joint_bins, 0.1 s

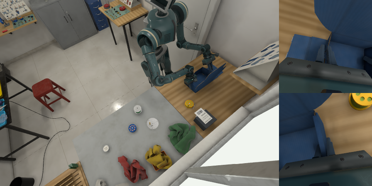R joints 46 28 -79 99 26 -84 88, 460 -107 23, 40 -12 -91, -29 -96 -1, 9. L joints 11 3 -16 107 6 -76 2, 519 120 101, 62 -19 -77, -28 -96 1, 9. Torso joints 470. Base. Camera 601 -867 1116, -40 33 -86, 77 63 -11

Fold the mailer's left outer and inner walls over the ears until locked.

123 134 127 141 123 121 138 10 134 131 133 127 139 115 124 22 128 128 128 128
